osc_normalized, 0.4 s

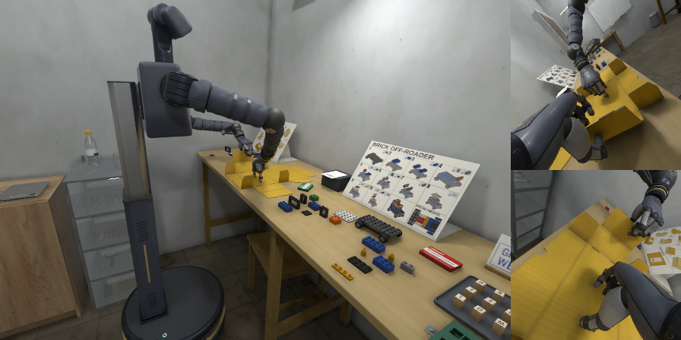R 489 15 17, 1 1 -100, 4 100 1, 42, tips 16 2 124, 16 73 125, 6 44 73, -10 41 65, -21 40 59. L 500 206 85, 4 -28 -96, -8 96 -28, 22, tips 16 -21 107, 17 -72 107, 6 -43 74, -10 -40 66, -21 -39 60. Base. Camera -94 -1082 477, 44 84 -32, 89 -45 3

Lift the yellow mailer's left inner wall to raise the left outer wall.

[0.000, 0.000, 0.000, 0.000, 0.000, 0.000, 0.00, 0.000, 0.000, 0.000, 0.000, 0.000, 0.000, 0.000, 0.000, 0.000, 0.000, 0.000, 0.000, 0.000, 0.000, 0.000, -0.049, -0.351, 0.180, 0.016, 0.004, 0.001, 0.54, -0.005, 0.007, -0.003, 0.000, 0.000, 0.000, 0.000, 0.000, 0.000, 0.000, 0.000, 0.000, 0.000, 0.000, 0.000, 0.000, 0.000, 0.000]
